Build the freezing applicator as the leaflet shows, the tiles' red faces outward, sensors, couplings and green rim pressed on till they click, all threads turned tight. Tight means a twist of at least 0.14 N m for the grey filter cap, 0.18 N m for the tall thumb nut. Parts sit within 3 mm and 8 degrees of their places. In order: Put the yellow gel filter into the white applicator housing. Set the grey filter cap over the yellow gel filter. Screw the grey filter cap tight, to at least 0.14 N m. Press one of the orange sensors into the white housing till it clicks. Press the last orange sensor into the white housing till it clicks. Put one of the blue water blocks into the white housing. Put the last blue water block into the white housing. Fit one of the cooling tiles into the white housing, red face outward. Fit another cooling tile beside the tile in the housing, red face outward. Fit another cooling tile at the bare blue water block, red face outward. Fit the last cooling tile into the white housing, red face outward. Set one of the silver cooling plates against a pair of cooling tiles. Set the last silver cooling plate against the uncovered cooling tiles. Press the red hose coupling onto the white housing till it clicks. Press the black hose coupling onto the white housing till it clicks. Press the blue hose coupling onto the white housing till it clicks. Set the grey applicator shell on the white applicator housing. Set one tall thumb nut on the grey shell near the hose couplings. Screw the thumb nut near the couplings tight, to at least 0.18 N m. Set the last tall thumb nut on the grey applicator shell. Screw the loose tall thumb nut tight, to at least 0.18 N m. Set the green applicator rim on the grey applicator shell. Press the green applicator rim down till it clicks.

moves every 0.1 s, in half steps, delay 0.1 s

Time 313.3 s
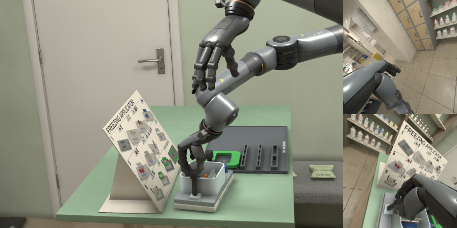C516 R504655616500600500424500565017t517528623i525560625m506563625r486543556e579583666 L520570545500600500571500570096t517513622i529394623m506393625r482393621e612547518

R503494501t503518495i499490497m500491497
R505498502t501508498i500496499m500496499
R505498502498496501500t500499500i500500499m500500499
R505498502500486500500i500501500m500501500
R503496501500456500500t500498500i500501500m500501500
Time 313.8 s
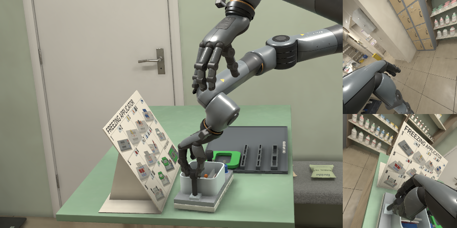C516 R504655616499600500423499563020t517526624i525561625m506564625r486543556e579583667 L520570545500600500571500570096t517513622i529394623m506393625r482393621e612547518

R504496500500426500500t499498500i500501500m500502500
R505498502500412500500t500496500i500503500m500504500e493498600
R505502502499410498500t500491500i501512500m500509500r500498504
R503502503499410498500t500493500i501514499m500509500r500497506
R501502502497416499500t500497500i501509499r500498507
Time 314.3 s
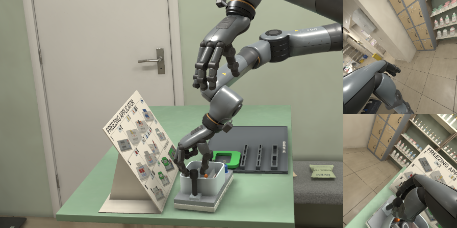C516 R505654616500600501400500499034t517520624i526570625m506571625r487542559e577581686 L520570545500600500571500570096t517513622i529394623m506393625r482393621e612547518

R493500499498446501500i500503500r500500506
R486500497i500499500r500500504
R485500495
R489502494r500500501 L501500497
R492500497t500501500 L500500500
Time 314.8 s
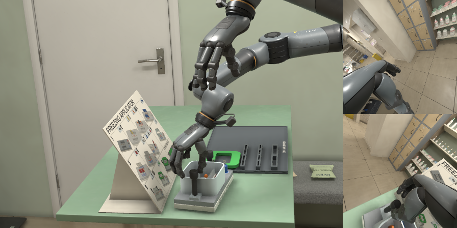C516 R503654616499600500405500468042t517517624i526575624m506576625r487540566e578584693 L520570545500600500571500570096t517513622i529394623m506393625r482393621e612547518

hold
Rt501504500
Rt501505500
Rt501506499
R496500495t501507499
R495500489
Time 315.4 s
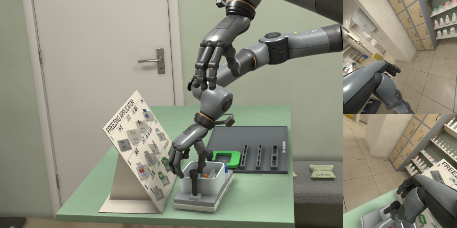C516 R502654616499600500405500468044t517515624i526575624m506576625r487540566e578584692 L521570545500600500571500570096t517513622i529394623m506393625r482393621e612547518

R496500484t501508499
R496500484t502510499
R494500485t502511499
R492500486500500500500t502512499 L498502496
R490500487t501513499
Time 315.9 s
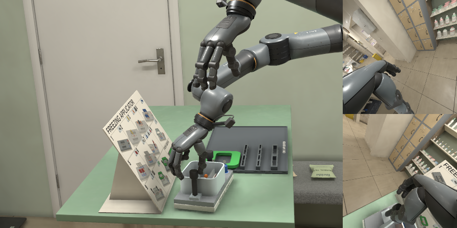C516 R502654613500600500405500468045t517513623i526575624m506576625r487540566e578585689 L521570545500600500571500570096t517513622i529394623m506393625r482393621e612547518

R487500490t501513499
R484500498t500511499 L497500503
R485500500
R487500501t498502500
R488500503t497498500
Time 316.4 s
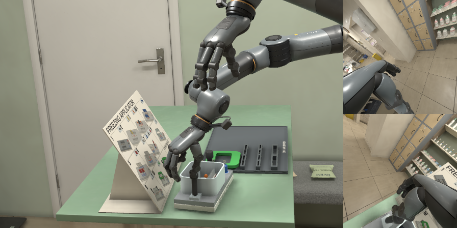C516 R499654610500600500405500468032t519527623i526575624m506576625r487540566e578586685 L520570545500600500571500570096t517513622i529394623m506393625r482393621e612547518

R488500503t497496501
R489502505t497494501
R490502508t497494501 L500500500
R491502510t498493500
R493502514t497493500
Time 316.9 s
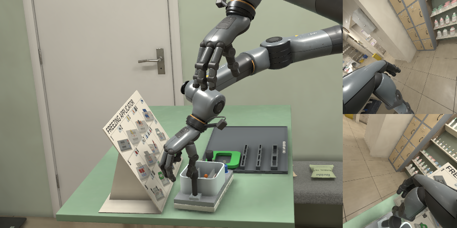C516 R496654611500600500405500468034t518524623i526575624m506576625r487540566e578587683 L520570545500600500571500570096t517513622i529394623m506393625r482393621e612547518

R493502516t497492500
R496502517t497492500
R501502517t496491500
R505502517t496490501
R507502517t497489501
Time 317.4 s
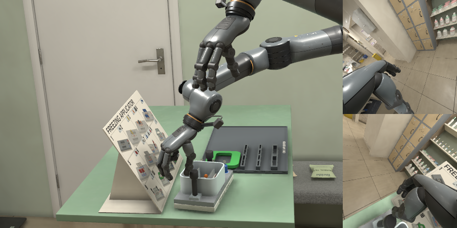C516 R494654614500600500405500468036t517523623i526575624m506576625r487540566e578587684 L520570545500600500571500570096t517513622i529394623m506393625r482393621e612547518

R508502514t498488501
R511502511t499488501
R514502507t500489501
R516500502t502493500 L503498497
R513498501t503497500
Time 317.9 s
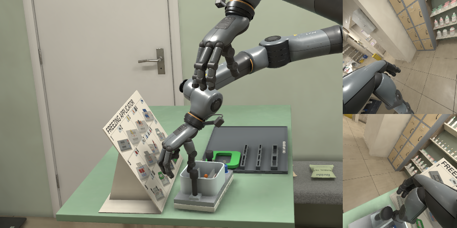C516 R495654618500600500405500468045t513513624i526575624m506576625r487540566e578586688 L520570546500600500571500570096t517513622i529394623m506393625r482393621e612547518

R513500501t504500500
R513500499t504502500 L502500499
R514500497t504504500
R513498495t504505500
R510498492t504505500
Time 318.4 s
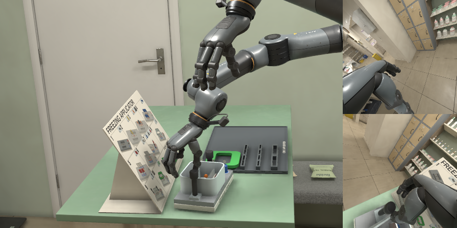C516 R499654618499600500405500468047t515512624i526575624m506576625r487540566e578585692 L520570545500600500571500570096t517513622i529394623m506393625r482393621e612547518

R509498490t504505500
R509498485t504506500
R507498484t504507500
R505498485t505508500
Rt505509500
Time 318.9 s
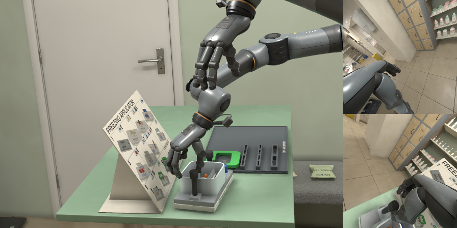C516 R501654617500600501405500468045t515514624i526575624m506576625r487540566e578585692 L521570545500600500571500570096t517513622i529394623m506393625r482393621e612547518

Rt505510499
Rt504511499 L497502499
L496502502
Rt502512499
R495498498t502513499
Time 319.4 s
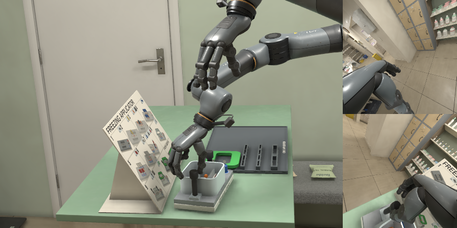C516 R502654616500600501405500468045t518514624i526575624m506576625r487540566e578585691 L521570545500600500571500570096t517513622i529394623m506393625r482393621e612547518

Rt501513498
R494498496t501514498
R494498492t501514498
R495498489t501515498
R494498485
R492498486t502515498
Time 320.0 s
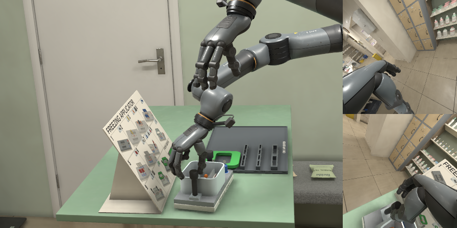C516 R502655615500600500405500467043t517516624i526575624m506576625r487540566e578585691 L521570546500600500571500570096t517513622i529394623m506393625r482393621e612547518

R490498487t501516498
R487498490
R486498493
R486500497t498508498
R487500499t497502499
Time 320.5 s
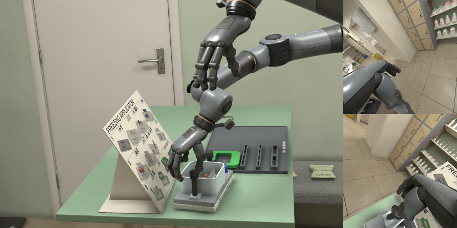C516 R501654611500600500405500468031t520528623i526575624m506576625r487540566e578585687 L521570545500600500571500570096t517513622i529394623m506393625r482393621e612547518

R487500499t497498500
R489500500t497494501
R489500500t498492501
R488500503t498491501
R488500507t498492501
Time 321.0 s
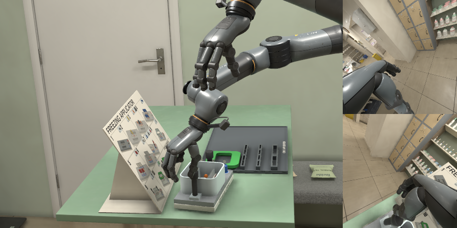C516 R498654610500600500405500468032t517527622i526575624m506576625r487540566e578586684 L520570545500600500571500570096t517513622i529394623m506393625r482393621e612547518

R489500511t497492501
R490502513t497493501 L501498502
R493502516t496492500
R496502517t496492500
R497502519t496491500
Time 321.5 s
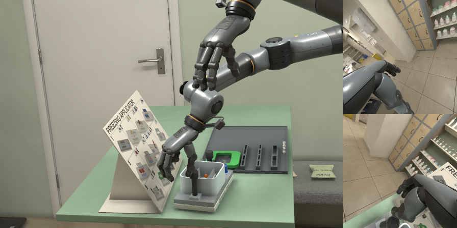C516 R495654611500600500405500468036t518522623i526575624m506576625r487540566e578587683 L520570545500600500571500570096t517513622i529394623m506393625r482393621e612547518

R499502520t495490501
R504502520t495489501
R509504516
R512504513t498488501
R513502510t500489500
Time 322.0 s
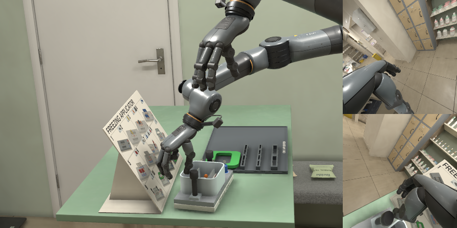C516 R494654616499600500405500468038t514520623i526575624m506576625r487540566e578587686 L520570545500600500571500570096t517513622i529394623m506393625r482393621e612547518

R513500505t502491500 L504500498
R513498501t503496500 L503500497
R512498502t504500500
R511500500t504502501
R513500499t504504501
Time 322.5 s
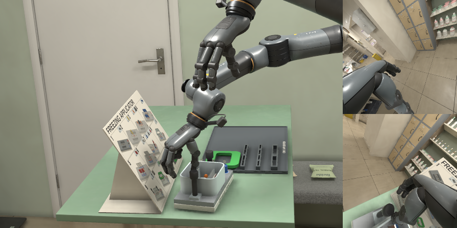C516 R497654618499600500405500468048t514511623i526575624m506576625r487540566e578586690 L520570545500600500571500570096t517513622i529394623m506393625r482393621e612547518

R514500497t505504500
R512498493t505505500
R511498491t504505500
R510498487t505505500
R507498486t505505500
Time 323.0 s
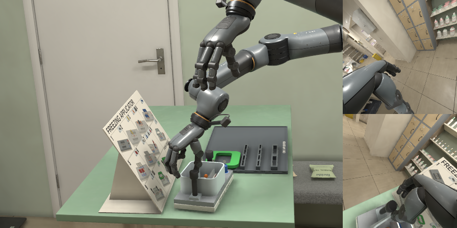C516 R500655618500600500405500468044t515515624i526575624m506576625r487540566e578585692 L520570545500600500571500570096t517513622i529394623m506393625r482393621e612547518

R507498484t505506500
R504498483t505507500
Rt505508499
Rt504510499
Rt503511499
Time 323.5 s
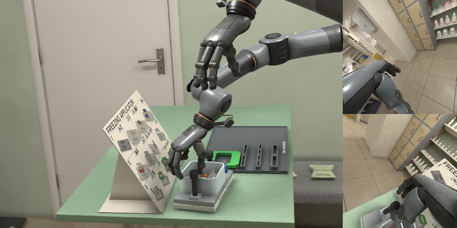C516 R502655616500600501405500467045t517513624i526575624m506576625r487540566e578585691 L521570545500600500571500570096t517513622i529394623m506393625r482393621e612547518

R496498500t503512499 L496500502
hold
R495498498t502513498
R496498495t501514498 L499502498
R496498491t500514498
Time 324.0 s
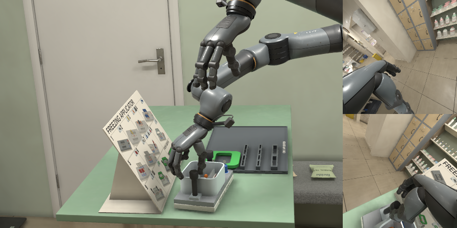C516 R502655616500600501405500467044t519514624i526575624m506576625r487540566e578585691 L521570545500600500571500570096t517513622i529394623m506393625r482393621e612547518

R495498487t500514498
R494498485t501515498
R492496486
R491498489t501515498
R487498490t500515497
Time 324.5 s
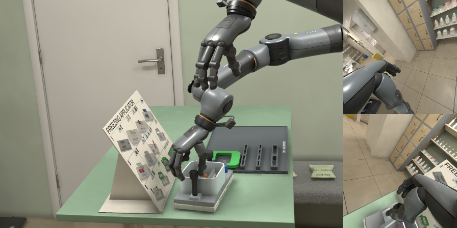C516 R502655613500600500405500468042t518517624i526575624m506576625r487540566e578585689 L521570545500600500571500570096t517513622i529394623m506393625r482393621e612547518

R486498493
R486498497t498509498
R487500499t497502500
R487500499t497497501
R489500500t497494501
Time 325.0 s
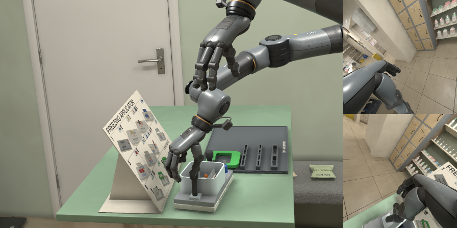C516 R500655611500600500405500468028t519531621i526575624m506576625r487540566e578586686 L520570545500600500571500570096t517513622i529394623m506393625r482393621e612547518

R489500500t498492501
R489500505t498492501
R488500507t498492501
R489502511t497492501
R490502513t497492501
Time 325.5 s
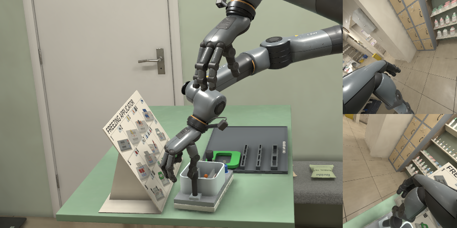C516 R496654610500600500405500468035t518524623i526575624m506576625r487540566e578587683 L520570545500600500571500570096t517513622i529394623m506393625r482393621e612547518

R492502516t496492501
R496502517t496492501
R499502518t495491501
R501502519t495490501
R503504518t495489500
